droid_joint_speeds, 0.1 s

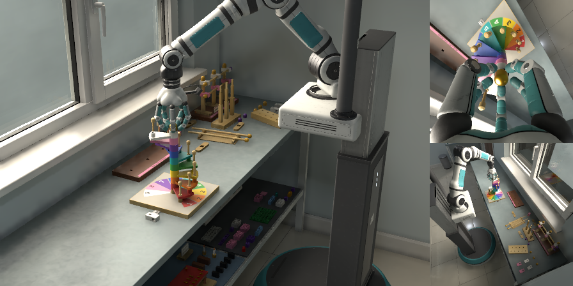R joints -42 33 92 0 55 -43, 493 385 1015, 0 0 -100, 10 99 0, 36, tips 0 -26 147, 25 -8 146, 15 21 147, -15 21 146, -24 -8 146. Torso joints 725. Base. Camera -553 2126 1865, 41 -81 -41, -89 -45 0

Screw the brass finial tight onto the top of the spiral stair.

[-0.01, 0.00, -0.02, 0.00, 0.02, -1.96, 0.77, 0.000, 0.000, 0.000, 0.000, 0.000, 0.000, 0.000, 0.000, 0.000, 0.000, 0.000, 0.000, 0.000, 0.000, 0.000, 0.000, 0.000, 0.000, 0.00]
